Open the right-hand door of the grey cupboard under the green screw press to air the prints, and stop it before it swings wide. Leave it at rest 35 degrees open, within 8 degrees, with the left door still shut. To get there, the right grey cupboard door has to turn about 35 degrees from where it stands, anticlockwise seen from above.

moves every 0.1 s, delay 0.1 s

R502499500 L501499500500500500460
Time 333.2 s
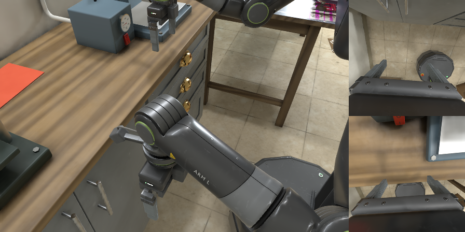C545 R490612450500600500542500591110e559584447 L493630324500600500542500591110e551585279

L498501501501500502460
L492505503502500506460
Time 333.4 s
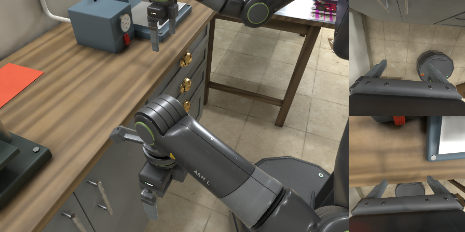C545 R490612450500600500542500591110e559584447 L493631324500600500542500591110e551585279

L485509505504500510500
L479512506506500514500
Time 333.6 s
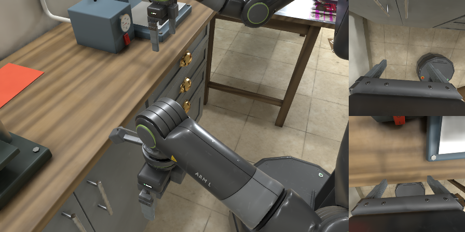C545 R490612450500600500542500591110e559584447 L491632325494600503542500591103e551586279

L477514507507500515460
L477514507507500516468
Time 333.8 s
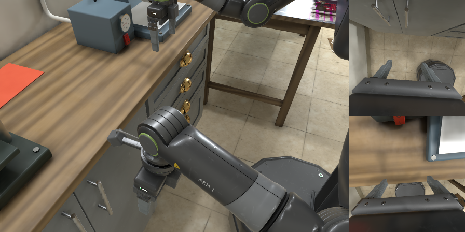C545 R490612450500600500542500591110e559584447 L485636326484598508542500591074e553587279

L476514507507500516500
L477514507507500516500
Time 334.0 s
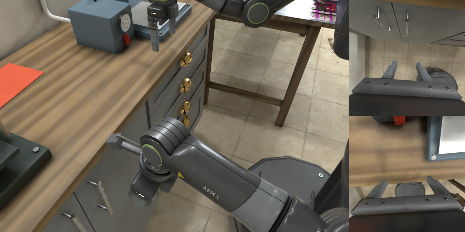C545 R490612450500600500542500591110e559584447 L480639328472595513542500591050e556589280

L477514508507500516500
L478513508507500516500
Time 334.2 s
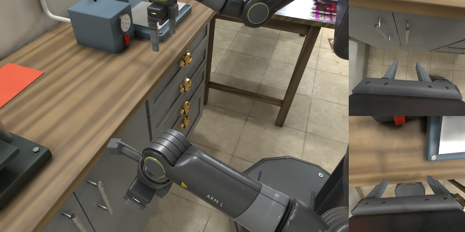C545 R490612450500600500542500591110e559584447 L474642329462591518542500591050e558592281

L479513508507500516500
L479514508507500516500
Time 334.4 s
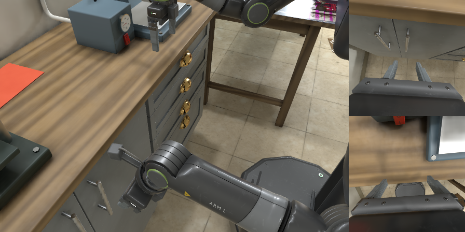C545 R490612450500600500542500591110e559584447 L469646331451584523542500591050e561595284

L482513507506500514500
L487509506504500511500
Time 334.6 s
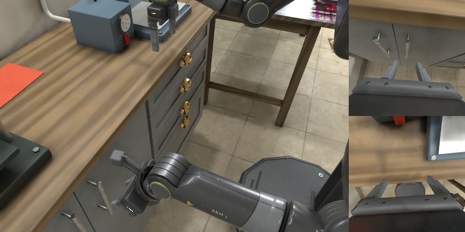C545 R491612450500600500542500591110e559584447 L465649333442577528543499590050e563599287

L493505504502499507500
L498501502501499504500
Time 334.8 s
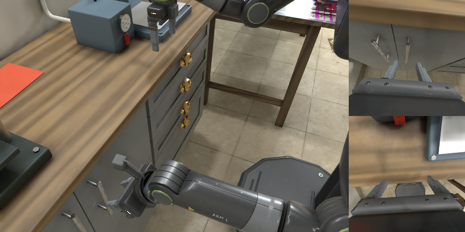C545 R490612450500600500542500591110e559584447 L462651334437572529542500591050e564601289

hold
L501499500500500500500
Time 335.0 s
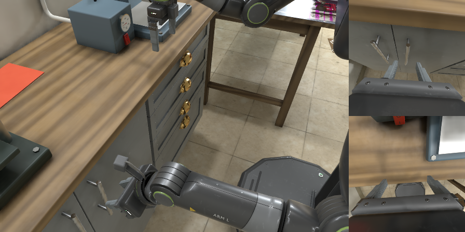C545 R490612450500600500542500591110e559584447 L461651334435570529542500591050e564602290

hold
hold
hold
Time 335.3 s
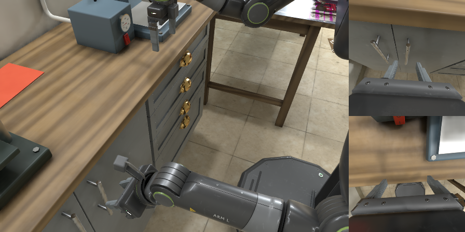C545 R490612450500600500542500591110e559584447 L461651334436571530542500591050e564602290

hold
L502497501
hold
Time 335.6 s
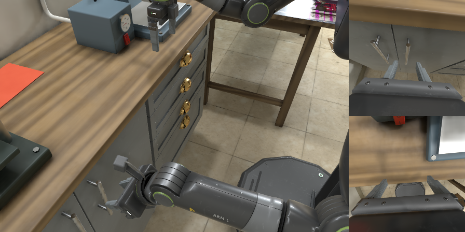C545 R490612450500600500542500591110e559584447 L461651334436571530542500591050e564602290

hold
L500501501
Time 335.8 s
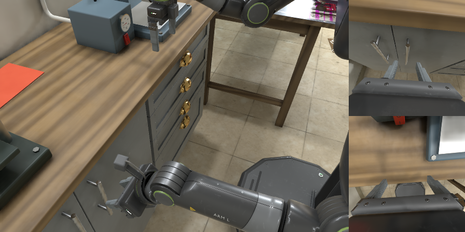C545 R490612450500600500542500591110e559584447 L462651334436571530542500591050e564602290

L491510505
L481519509
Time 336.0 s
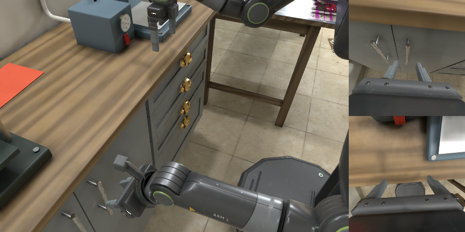C545 R491612450500600500542500591110e559584447 L461652334436571529542500591050e564602291

L477523511
L478523511500500500460
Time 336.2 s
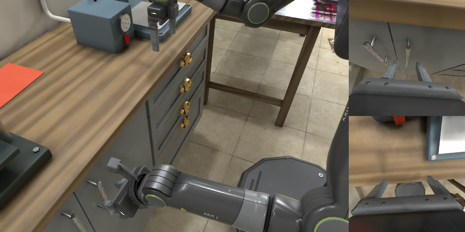C545 R491612450500600500542500591110e559584447 L456657337436571530542500591050e561605296

L484517508500500500460
L492510505500500500460
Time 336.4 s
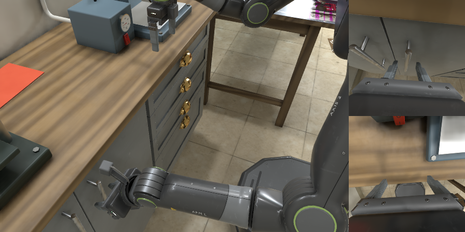C545 R490612450500600500542500591110e559584447 L451663339436571530542500591050e556607302

R502499500 L497503502
L500499501
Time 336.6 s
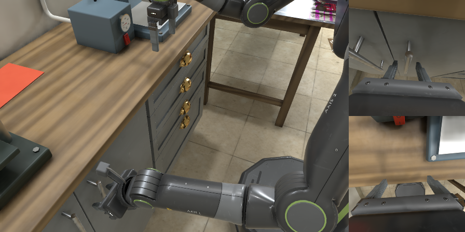C545 R490612450500600500542500591110e559584447 L449664340436571530542500591049e554608305

L501499500500500500460
L502499500500500500472
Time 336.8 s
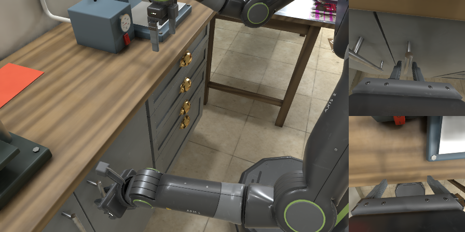C545 R490612450500600500542500591110e559584447 L449664340436571530542500591021e554608305

hold
hold
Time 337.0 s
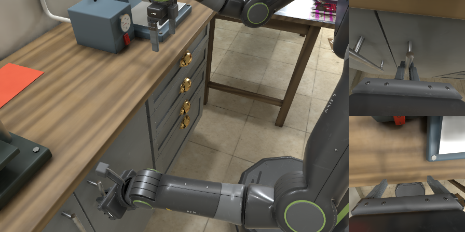C545 R490612450500600500542500591110e559584447 L449664340436571530542500591012e554608305

L507499500500498500500
L514499497500495500500
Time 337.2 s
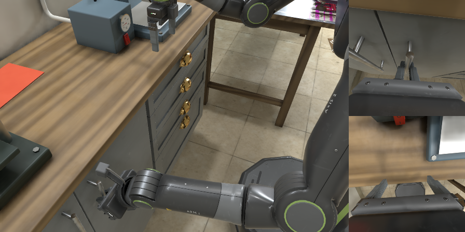C545 R490612450500600500542500591110e559584447 L449664340436571530542500591012e554608305

L523498495500492500500
L531499494500490500500
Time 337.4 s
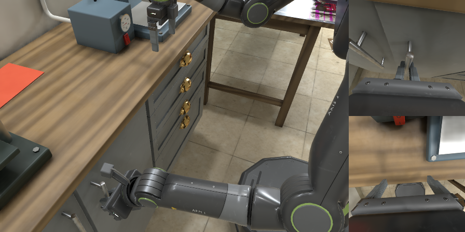C545 R490613450500600500542500591110e559584447 L453664339434571526537500593012e556608304

L537499495500488500500
L540499496500486500500
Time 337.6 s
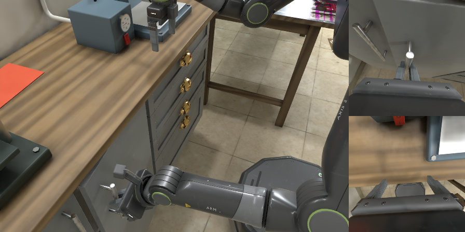C545 R490613450500600500542500591110e559584447 L458664337433571522531500595012e563610302

L540499498500486500500
L539499500500486500500
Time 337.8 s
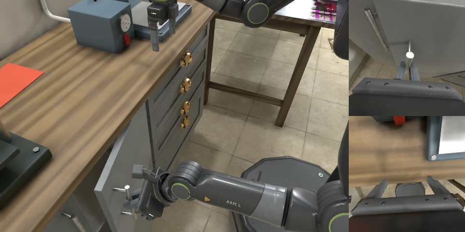C545 R491612450500600500542500591110e559584447 L469664335430571512517500599012e572611302

L539499503500486500500
L539499504500486500500
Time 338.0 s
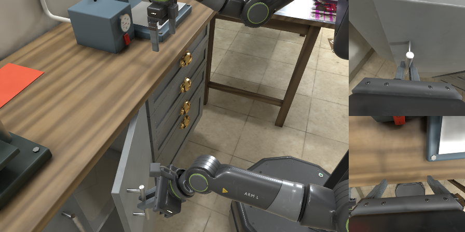C545 R490612450500600500542500591110e559584447 L477664335429571504506500600012e581613304

L536499506500487500500
L531499506500489500500
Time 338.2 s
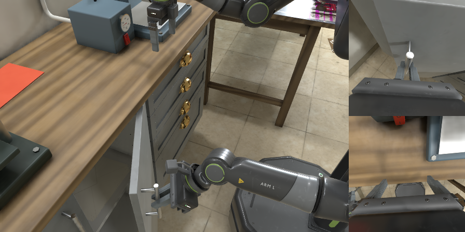C545 R490612450500600500542500591110e559584447 L486664336429571496495500600012e590615308

L524499506500492500500
L516499504500494500500
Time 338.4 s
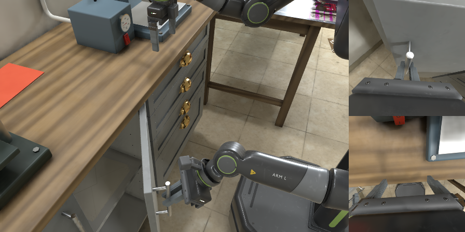C545 R490612450500600500542500591110e559584447 L492664337430571491487500599012e597616313

L509499502
hold
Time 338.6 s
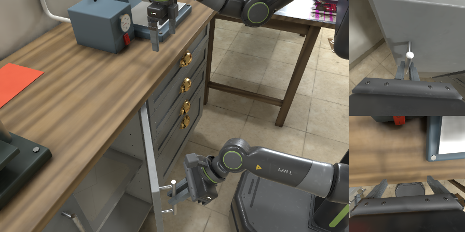C545 R490612450500600500542500591110e559584447 L495664338430571488483500599012e600617316

hold
L501499500500500500538
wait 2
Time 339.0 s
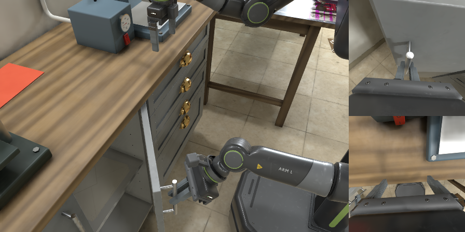C545 R490612450500600500542500591110e559584447 L495664338430571488483500599012e601617317

hold
hold
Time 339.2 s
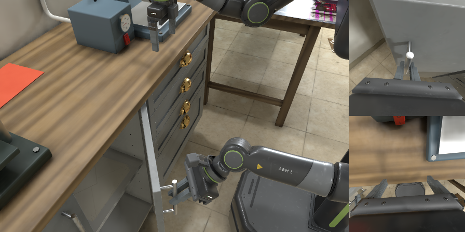C545 R490612450500600500542500591110e559584447 L495664338430571488483500599021e601617317

hold
hold
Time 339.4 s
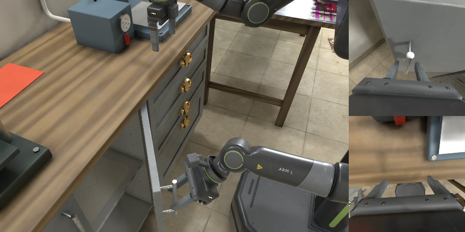C545 R490612450500600500542500591110e559584447 L495664338430571488483500598049e601617317

hold
L502498501
L508492502
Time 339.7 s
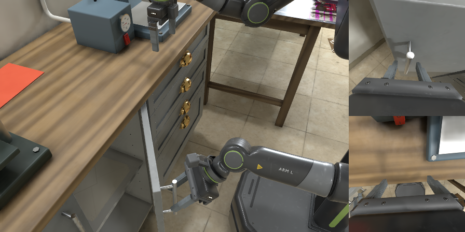C545 R490612450500600500542500591110e559584447 L495664338430571488483500598050e601617317

L516485503
L524478504
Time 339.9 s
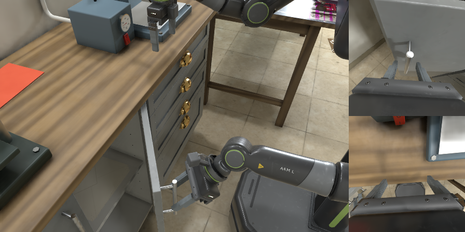C545 R490613450500600500542500591110e559584447 L496663338430571488483500598050e602616317

L529474505
L532473507
